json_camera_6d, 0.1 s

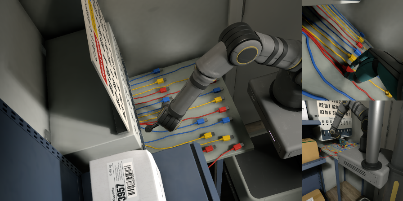R 67 67 1172, 17 52 84, -8 -84 53, 3, tips 13 28 104, 13 51 105, 5 37 59. Base. Camera 1883, -17 -52 -84
{"arm": {"position": [0.067, 0.067, 1.172], "rotation": [-0.983, 0.157, 0.100, -0.080, -0.842, 0.534], "gripper": 0.003, "thumb": [0.013, 0.028, 0.104], "index": [0.013, 0.051, 0.105], "middle": [0.005, 0.037, 0.059]}, "base": [0.000, 0.000, 0.000]}

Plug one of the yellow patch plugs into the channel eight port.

{"arm": {"position": [0.077, 0.061, 1.168], "rotation": [-0.982, 0.164, 0.095, -0.089, -0.841, 0.534], "gripper": 0.000, "thumb": [0.014, 0.042, 0.100], "index": [0.015, 0.038, 0.101], "middle": [0.005, 0.037, 0.056]}, "base": [0.000, 0.000, 0.000]}
